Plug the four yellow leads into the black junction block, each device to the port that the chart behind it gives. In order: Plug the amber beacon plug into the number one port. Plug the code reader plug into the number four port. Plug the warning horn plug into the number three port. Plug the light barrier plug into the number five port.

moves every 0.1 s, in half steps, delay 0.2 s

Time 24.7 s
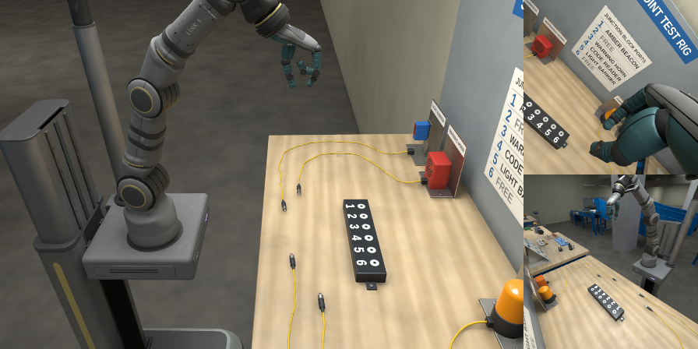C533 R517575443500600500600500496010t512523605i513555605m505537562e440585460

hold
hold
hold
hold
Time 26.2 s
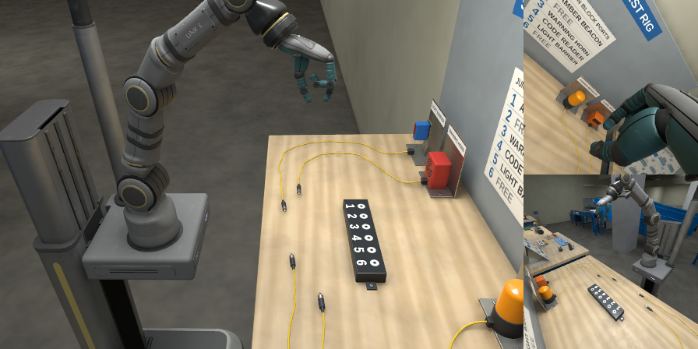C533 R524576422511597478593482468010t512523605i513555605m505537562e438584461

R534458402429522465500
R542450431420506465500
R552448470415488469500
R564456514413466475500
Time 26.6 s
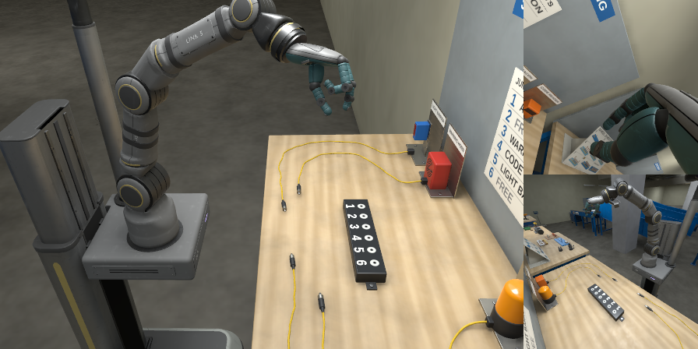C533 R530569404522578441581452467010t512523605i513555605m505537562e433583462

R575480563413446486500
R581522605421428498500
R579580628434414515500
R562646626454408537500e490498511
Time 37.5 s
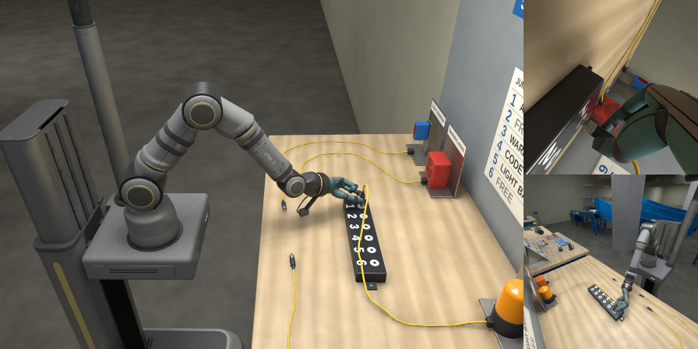C533 R562678487588536468532505594002t513529604i513550605m505538553e464597470

R499516496t503522491
hold
hold
hold
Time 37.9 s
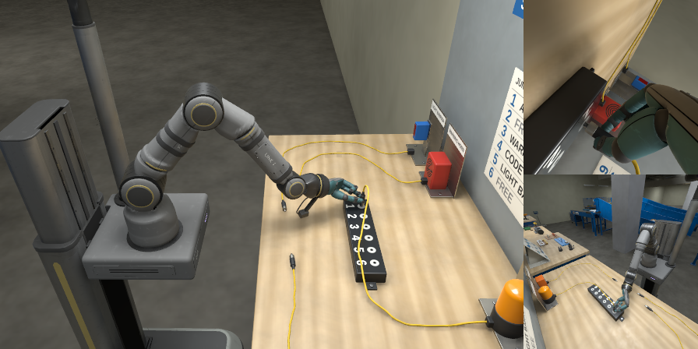C533 R562679487588535468532505595001t512530604i513549605m505538553e465598470

R501504496t503517494i503483493
R501498496501500504500t501506498i501494498
R503492495509500504500t500499500i500501500
R505484495519502503500t500499500i500501500
R505472497529504501500t500498500i500501500
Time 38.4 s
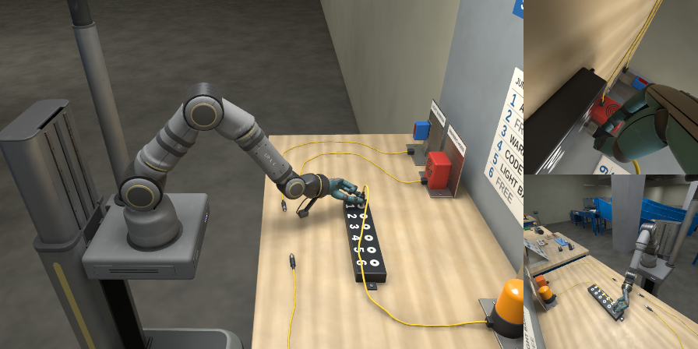C533 R562679487588536468532505595002t512529604i513551605m505538553e464598469

R506466498529504501500t500498500i500501500
R504474501521502501500t500496500i500503500
Rt500496500
Rm500499502
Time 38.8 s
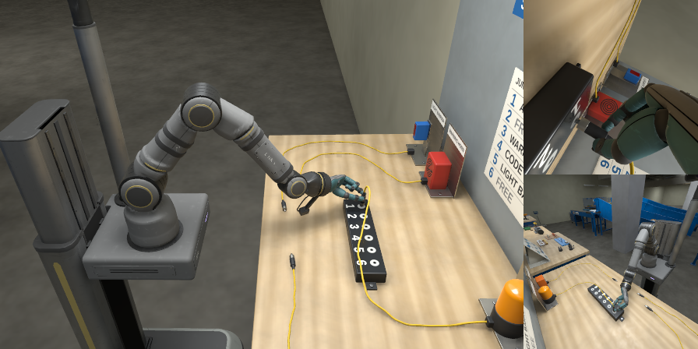C533 R563674487587542473534490593007t512526604i513553605m505538553e463596467

R499498498m500498504
Ri500501500m500500504
Rt501503500i500497500m500500508
R501502498t501505500i500495500
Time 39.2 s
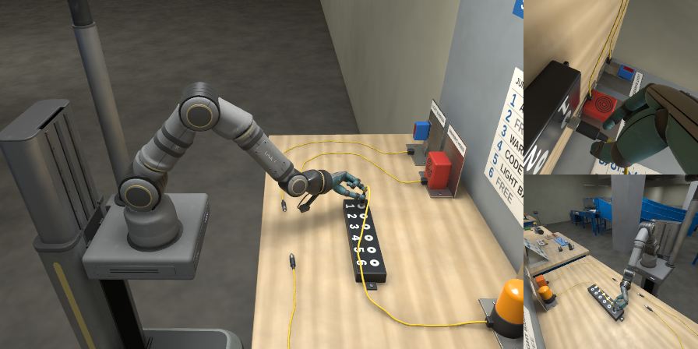C533 R563674487587542473534488593010t512523604i513555605m505536555e463596466

Ri500495500
Rt500504500i500494500
R501500498502500499500t500503500i501494500
Rt500504500i501494500
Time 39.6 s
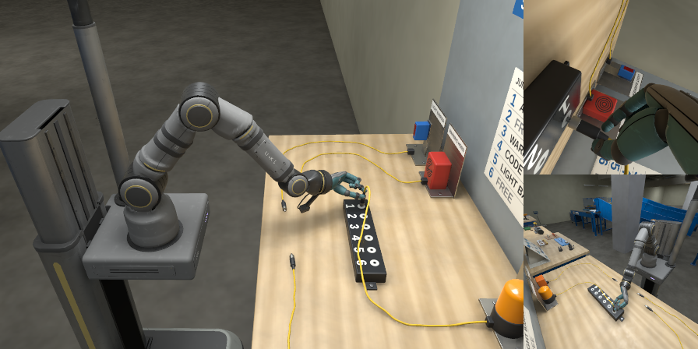C533 R563674487587542473534488593004t513527604i513551606m505537562e463596466

Rt500499500i501495500
Rt501503499i501495498m500500499
Rt501507497i501492496m500500497
Rt501509498
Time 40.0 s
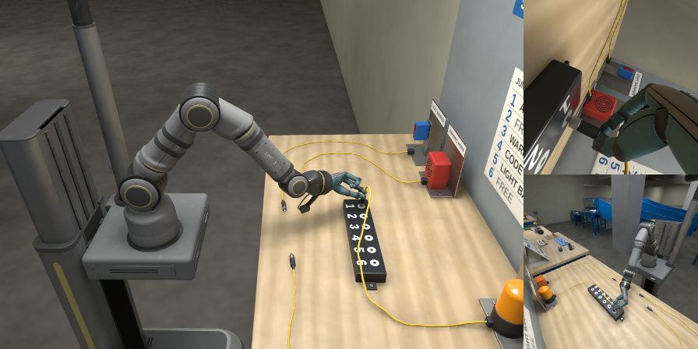C533 R563674487587542474534488593001t512528605i514547606m505537563e463597466

Rt501510498i501493498m500500497
Rt501507499i501494499m500500497
R500500500t501508498i501492498
R499504502t502509497i502489496m500500497
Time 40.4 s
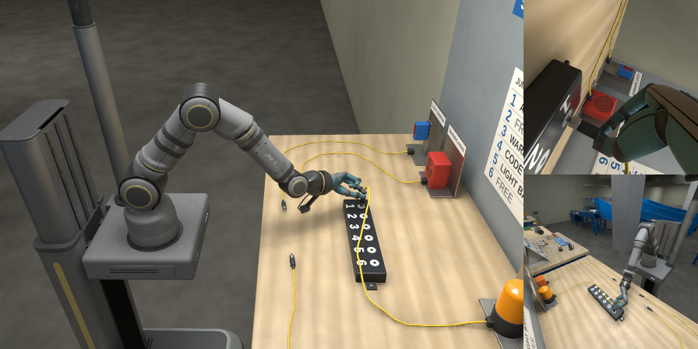C533 R563674486587542474534488593000t512530604i514546606m505537559e463597466

R497510503
R496516501t502510497m500500497
R498522499t503512496i502488495
R499528496t504514495i503485494m500500498
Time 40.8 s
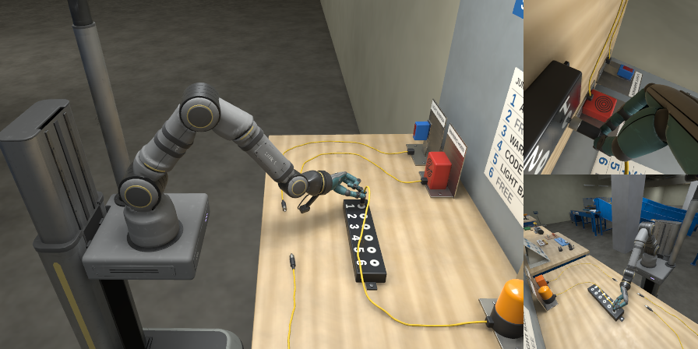C533 R563674487587542474534487593000t511530604i514546606m506537556e463597466

R499530496t505515494i503482492m500501498
Rt505516494i503480491
Rt503518492i502478489
R502512499t504519492i503477489
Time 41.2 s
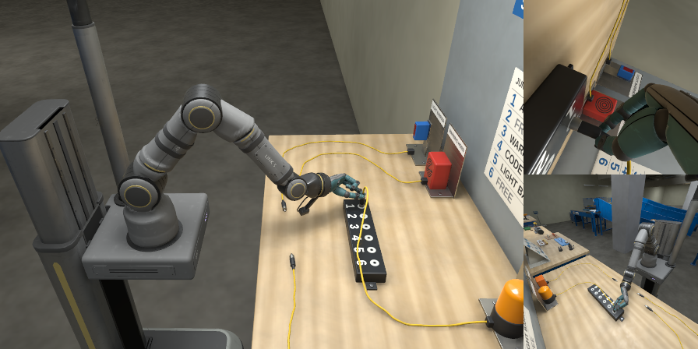C533 R563676487588540474534486593000t512532604i516547606m506537553e464598466

R502500501
Rt505518492
R501500502
hold
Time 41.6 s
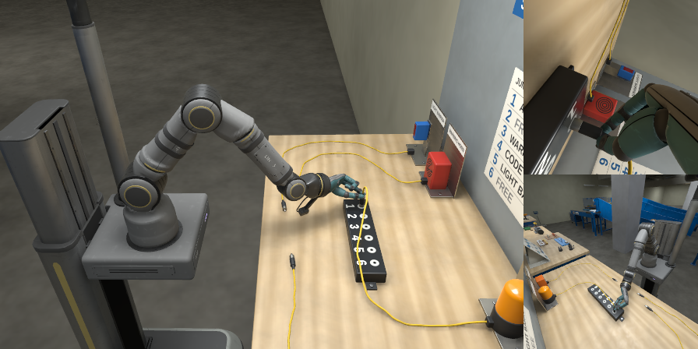C533 R563676487587542474534487593000t511532604i514546606m506538553e464597467

hold
R500500500t503517493i504481491
R502496499t503513496i503486494
R502494499t502509497i502489496
R500494500t501505499i500494498
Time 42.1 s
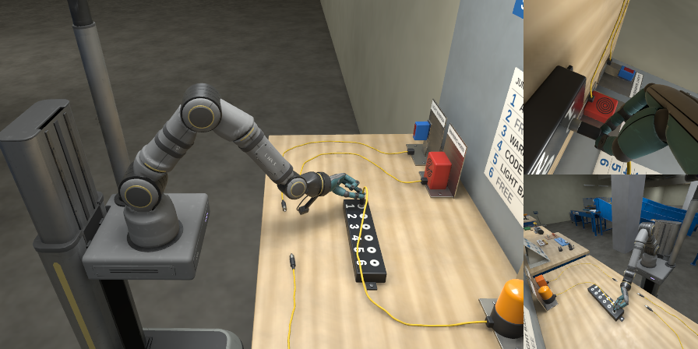C533 R563675487587542474534488593000t511531604i514546606m506538553e463597467

Rt500505499m500500501
R500496500t500503499i500496498m500499502
Rt500504499i501496499m500499503
hold
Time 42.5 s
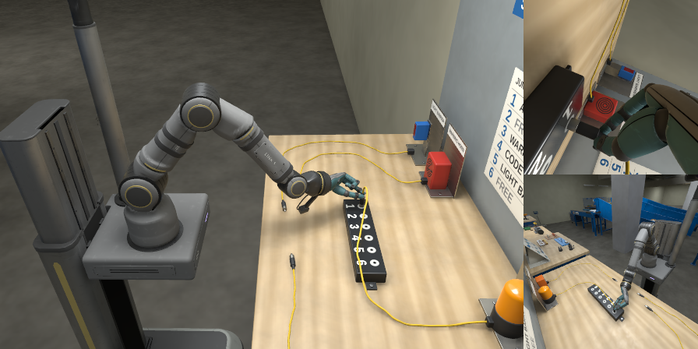C533 R563675487587542474534488593000t512529605i514546606m506538554e463597467

Rt499504499m500500502
Rm500500502
Ri500497499
hold
R499498498t500503499m500500501
hold
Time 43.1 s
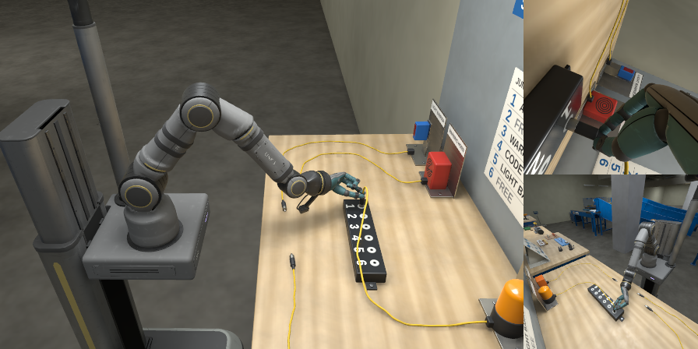C533 R563675487587542474534488593000t512529605i514546606m506537558e463597467

hold
R499498498t500502500i500498500
R498498499t500501500i500501500
Rt500499500
R492496500t500498500i500501500
R470494506t500497499i499505500
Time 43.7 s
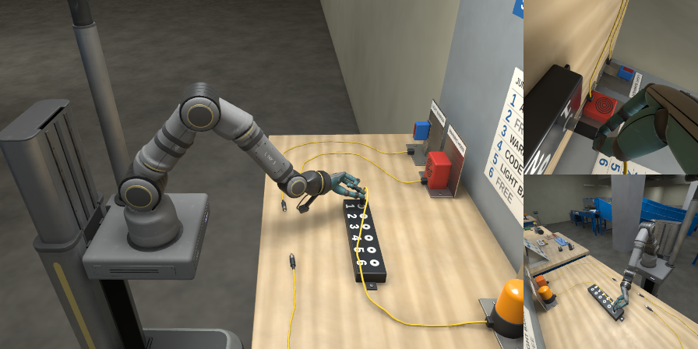C533 R562675487587542474534488593000t512529605i514546606m506537558e463596467

R446490508t500497500i499508501
R436486507508506506500t500494500i499512499m500500501
R435484503516512514500t500497500i499510499m500500503
R441484497524516521500i500506498m500500503
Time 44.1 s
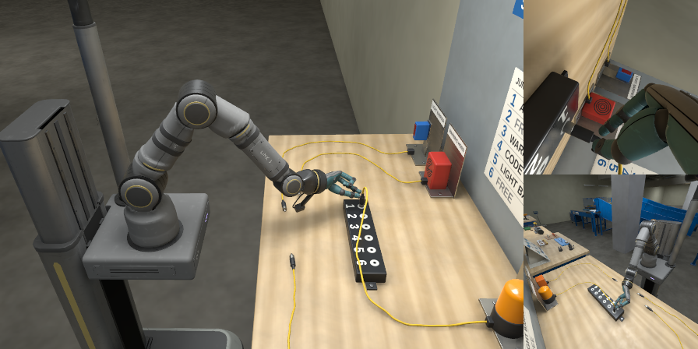C533 R557673488587542474534487593004t512525604i513548607m506537558e458593467

R446484490529520525500t501500500
R450484482532520527500m500500502
R451484478532522527500
R451486472532522527500
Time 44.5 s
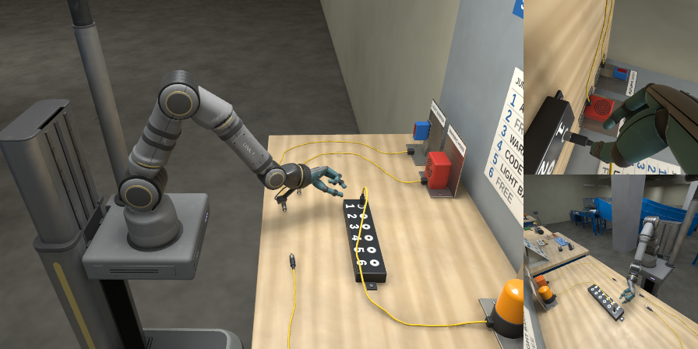C533 R546671488578556473545479587011t512523605i513556605m506537561e448587467

R452488467532522527500
R452488459531520525500
R453488455531520525500
R453490448532520527500
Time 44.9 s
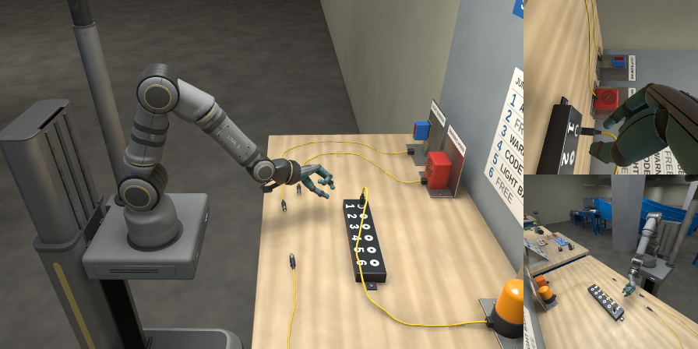C533 R537669483565572476559472575011t513523605i513556605m506537562e438584466

R456492443532522527500
R456494437532522527500
R460496434532522527500
R461498430532522527500
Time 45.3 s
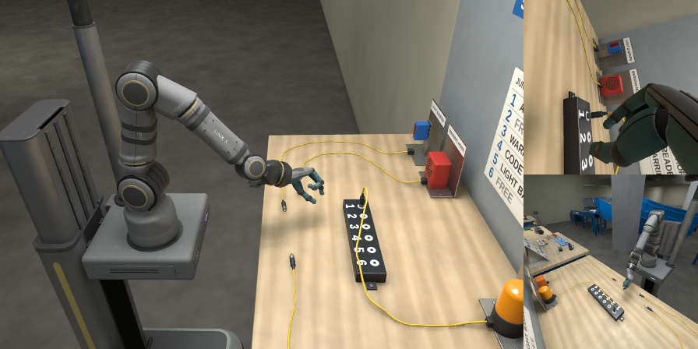C533 R529668475551585484572469562011t513523605i513556605m506537562e429582466

R462500427532522527500
R464502425532522527500
R464506425532520527500
R467508424532520527500
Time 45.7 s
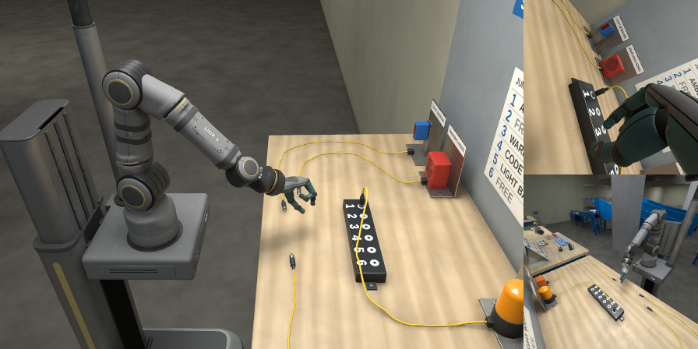C533 R521668463536593495584470546011t513523605i513556605m506537562e425582465

R467512424532522529500
R472514425532522529500
R475516428532522527500
R480518433532520527500
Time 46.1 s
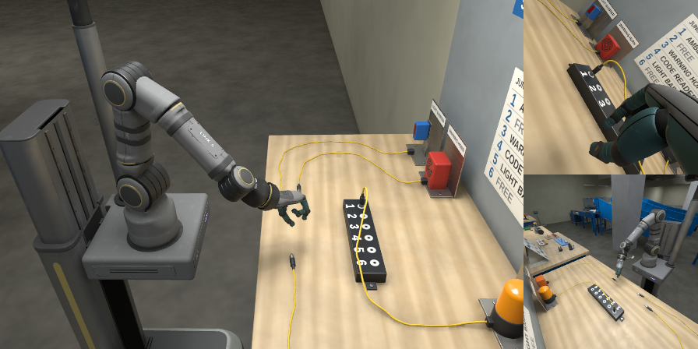C533 R515670451521597510592477530011t513523605i513556605m506537562e428582463

R481522437532520527500
R485526444532522527500
R487528452529522525500
R492530463526518522500
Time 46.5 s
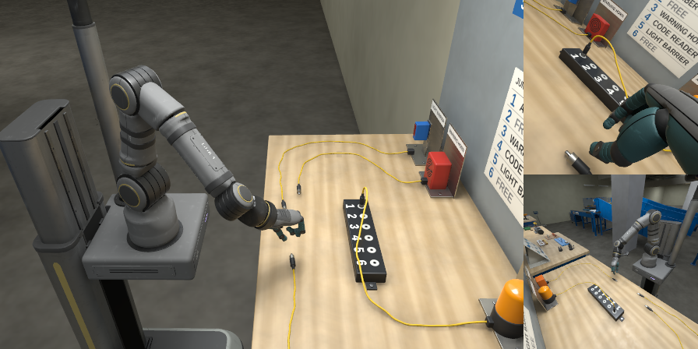C533 R510673439507595529599489513011t513523605i513556605m506537562e434584457

R495530474521514517500
R498524486513508511500
hold
hold
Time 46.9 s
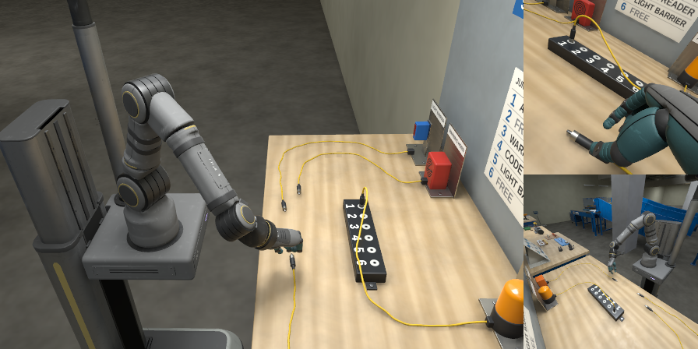C533 R509678434500591541600499503011t513523605i513556605m506537562e441586453

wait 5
R502500499
hold
hold
R513522509
R521542517
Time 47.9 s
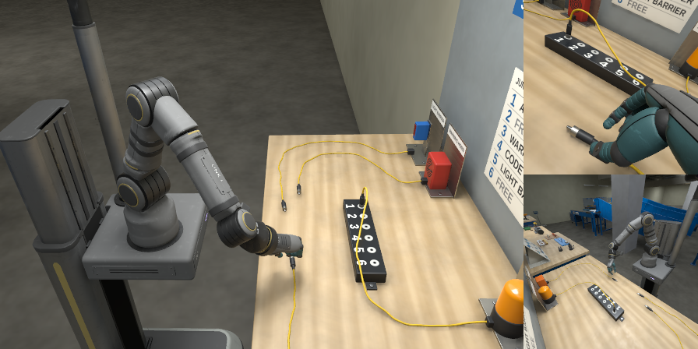C533 R509679434499591542600500503011t513523605i513556605m506537562e441586452

R523556523
R516554523
R508546521500498500500
R504536515
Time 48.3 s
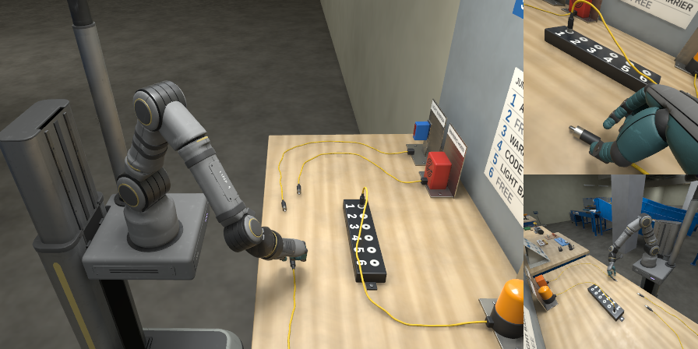C533 R512687437499591542600500503011t513523605i513556605m506537562e446589450

R501522510
hold
hold
Rt499500500
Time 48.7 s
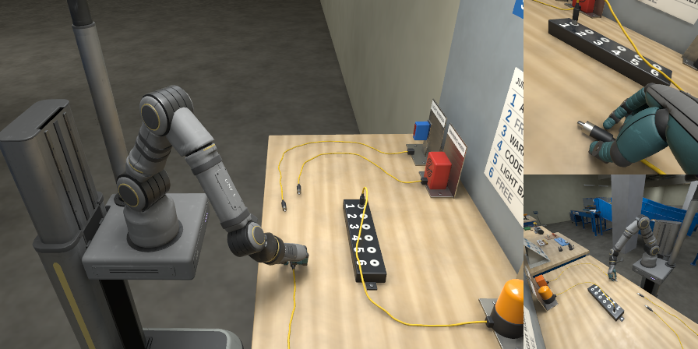C533 R512691439498591542600500503010t513523604i513556605m506537562e449590449

Rt499501500
Rt499504499i500497499m500500499
Rt500509498i501492498m500500497
Rt501514496i502488496
Ri501489497m500500497
Rt500510497m500500497
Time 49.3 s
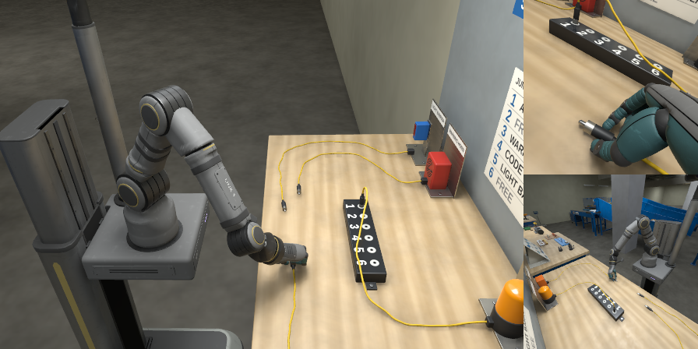C533 R512691439498591542600500504003t514528603i514550604m506537560e449590449

hold
Rt500510497i502491497m500500497
R502500499t500511497
R502494499m500500498
R502476501i501490497m500500498
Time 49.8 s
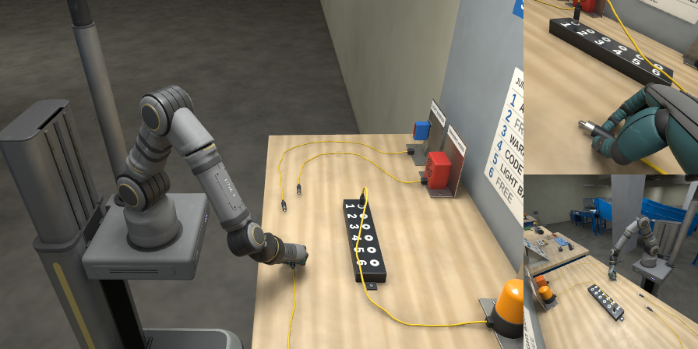C533 R512691439499591542600500504002t514529603i514550604m506537556e449590449

R502456501498500499500t499509498i500492498m500500498
R501442502489492490500t499504499i500496499
R499438504479484483500t500502499i501497499m500501499
R499440504472478479500i501497499
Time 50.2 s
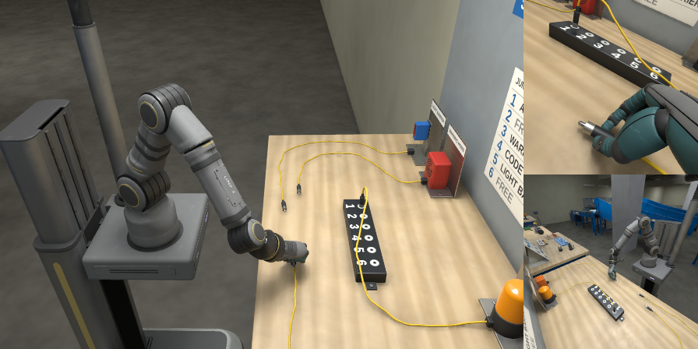C533 R513686440499591541600500504002t513529604i513550604m506537554e445588452

R502442506467476476500t501505499i501495499
R502448508467476476500m500500501
R504454509466476474500i500495499
R507460511466476474500
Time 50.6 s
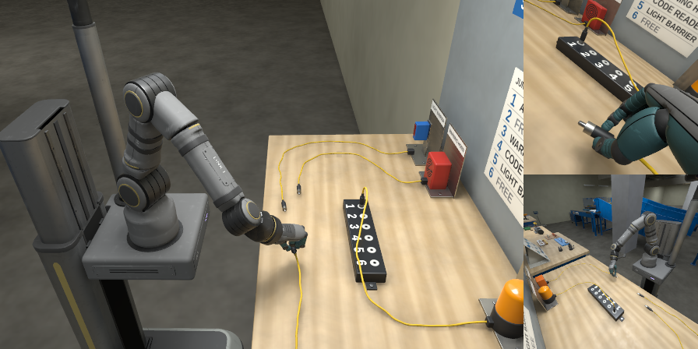C533 R513676440507596526598489517003t513529604i514551605m506538553e436584457

R509464512466476474500
R510468514467476476500i501494498
R512472515467476476500
R515476517467474476500
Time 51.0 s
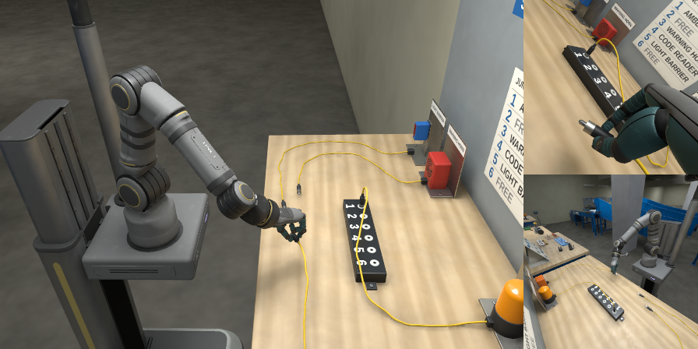C533 R514670441520598508592479534003t514529604i513551605m506538554e429582461

R519480518466474474500
R522484519466476474500
R524488521466476474500
R528490521467476476500
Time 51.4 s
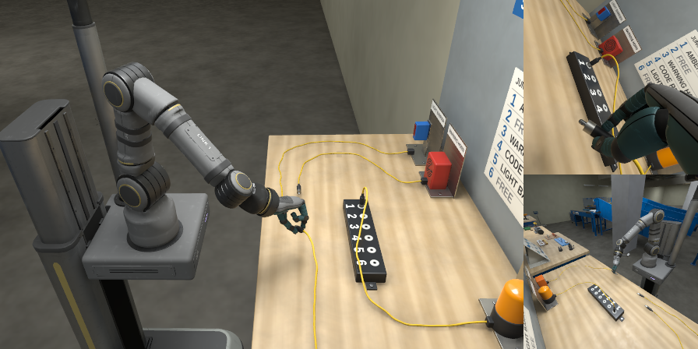C533 R517665444534594492582475552003t514529604i513550605m506538554e426582463

R533494522467476476500
R535498522466476474500
R539502521466476474500
R543506522466474474500
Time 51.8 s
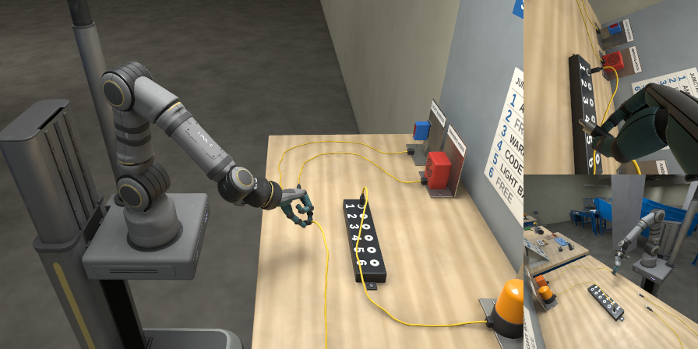C533 R523663447549585480570475568003t514529604i513550605m506538554e427582464

R547508521466476474500
R553512519466476474500
R557514518466476474500
R560520517466474474500
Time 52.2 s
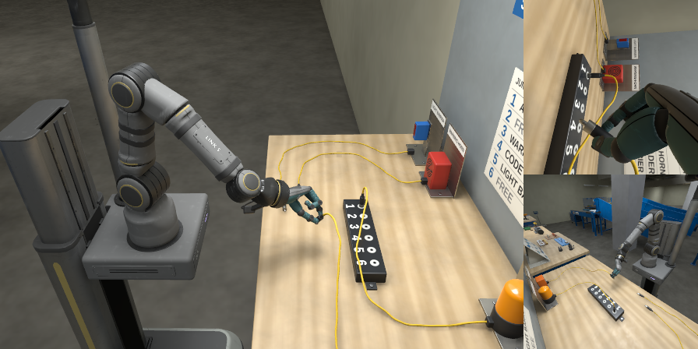C533 R530664451565571473555481581003t514529604i513550605m506538554e433583462

R564524514466476474500
R569528511466476474500
R572530506467478476500t500506498
R567528503476484481500t499506499
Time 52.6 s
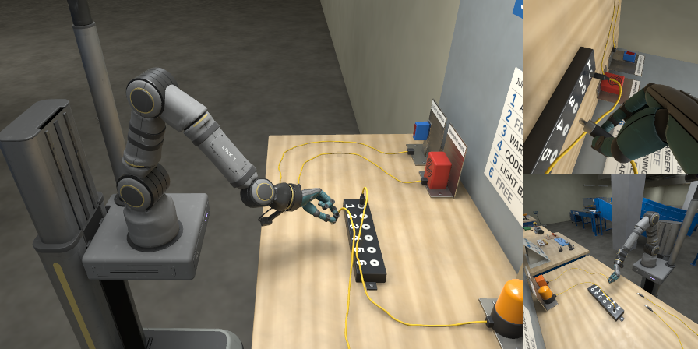C533 R541667454578555471540491591003t514529604i513550605m506538554e445586459

R556524502t499507498i501493498m500500499e553530480
R535516501t499508497i501492497
Rt500507498i501493498
Rt500505499i501495499
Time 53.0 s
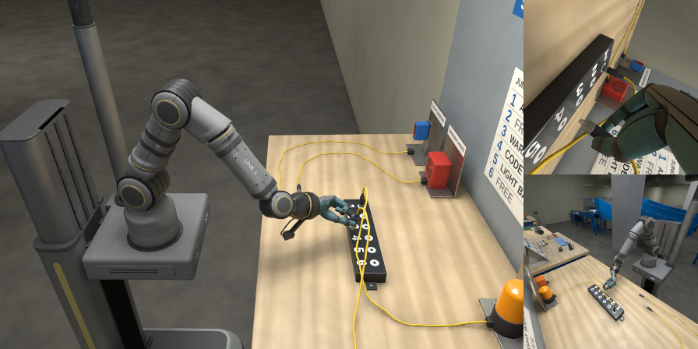C533 R553671454586543472532499595002t514529604i513550605m506538554e455592456

hold
Rm500500501
Rt500506498i501493498
hold
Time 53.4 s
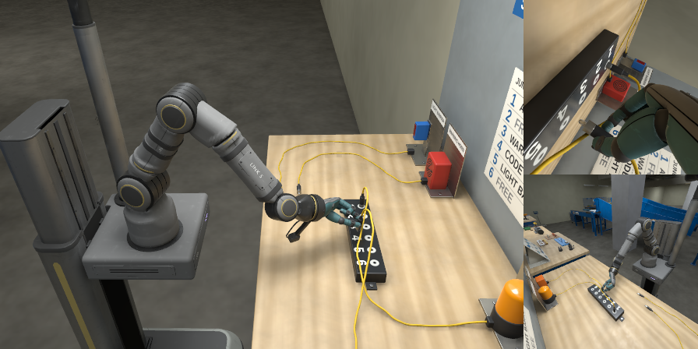C533 R554672454586543472532499595003t514529604i514551605m506538553e455592455

R501506498495500497500
R501520498492500492500
R507526496491500490500
R516524498
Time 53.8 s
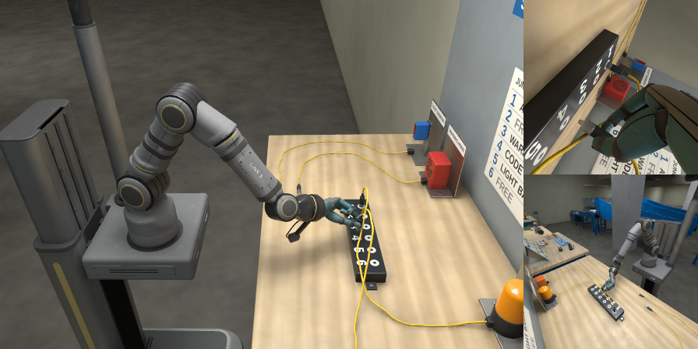C533 R554672454586542471532500595002t514529604i514550605m506538554e456592455

R524514498
R529508499
R527504499
R520502499
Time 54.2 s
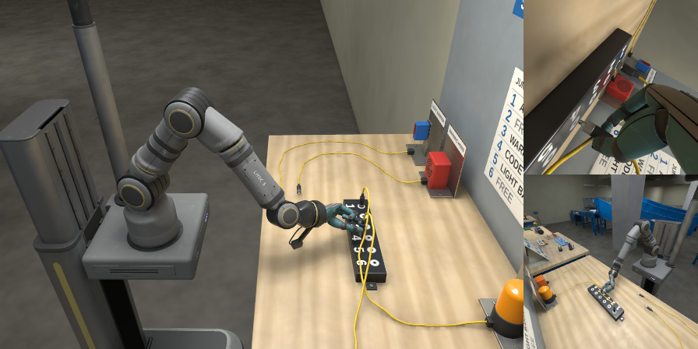C533 R557676454588537470532502595003t514529604i514550605m506538554e460595455

R512504499
R506510498
R502510499
R501508498
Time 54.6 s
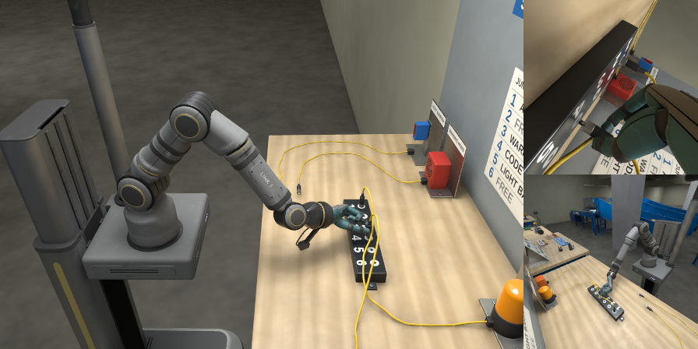C533 R560677454588537470532502595003t514529604i514550605m506538554e462597454

R499506498t501507498
Rt502509498i501491497
Rt502510497i501490496m500500499
Rt503511497i502488496
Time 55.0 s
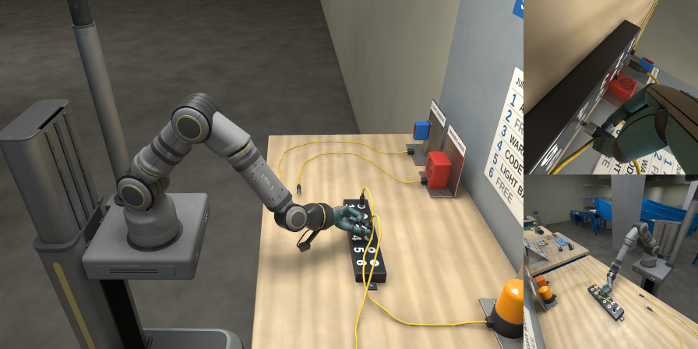C533 R560678454588537470532502595002t512529604i513550605m506538554e462597454

R500498500t503513496i502486495
R500488500t503514495
R500484500498500501500
Rt502512496i502488496
